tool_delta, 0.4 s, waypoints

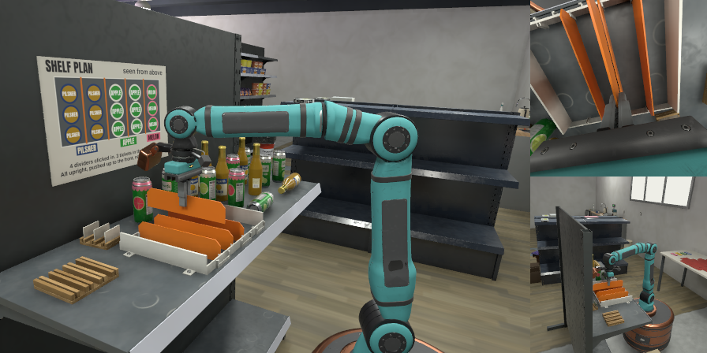R -214 344 951, 0 100 -1, -41 -1 -91, 2. Base. Camera 460, 1 26 96, 100 -4 0

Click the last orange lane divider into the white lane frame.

R522392530500500499498 B500500500
